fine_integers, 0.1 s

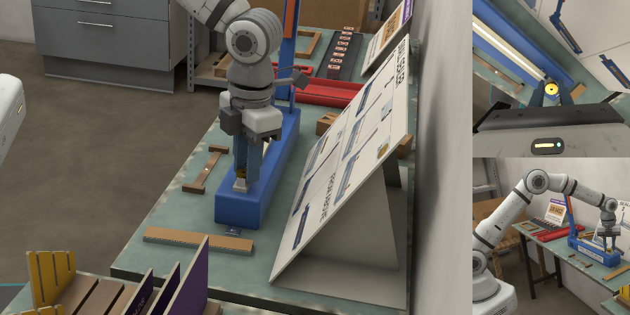R 623 -306 86, 0 1 -100, 45 -89 -1, 27. Base. Camera 506 -1198 592, 10 88 -47, 100 -9 4
62283,-30614,8614,-30502,-7273,33,2732,0,0,0

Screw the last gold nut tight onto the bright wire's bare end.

62038,-30440,8686,-27651,-14802,58,3990,-4,0,0
